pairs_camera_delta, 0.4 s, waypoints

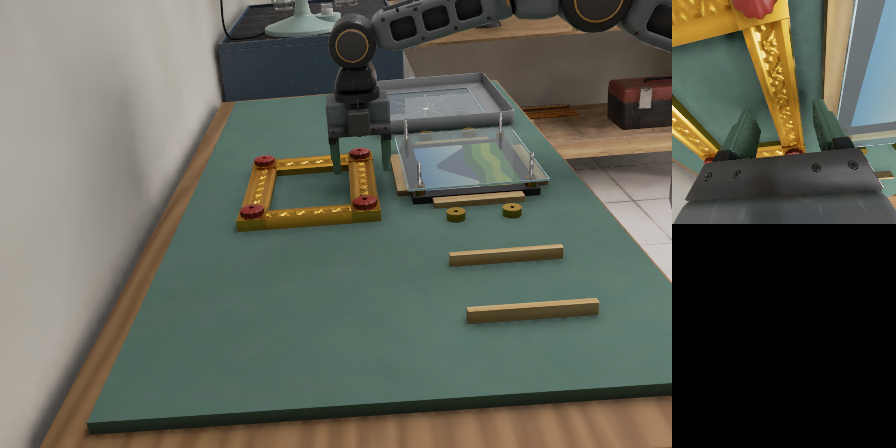R 40 -98 1128, 8 90 42, 100 -8 -3, 66. Base. Camera 448, -8 -90 -42

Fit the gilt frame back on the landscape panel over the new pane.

position x=+2 y=+27 z=+12 grip=-12 | base forward=+0 left=+0 turn_left=+0.0
